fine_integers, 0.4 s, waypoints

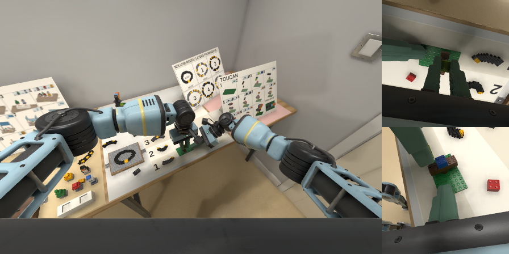R 532 -12 18, -22 76 -60, 96 28 0, 0. L 503 29 63, 0 1 -100, -47 88 1, 14. Base. Head 0 48. Camera 149 0 588, 67 0 -74, 0 -100 0
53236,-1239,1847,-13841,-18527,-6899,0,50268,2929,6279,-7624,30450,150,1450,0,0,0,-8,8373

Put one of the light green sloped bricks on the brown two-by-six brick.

53144,-1265,1378,-13881,-18588,-6829,0,50149,2897,3931,-7627,30489,36,50,-6,-1,0,-1,8374
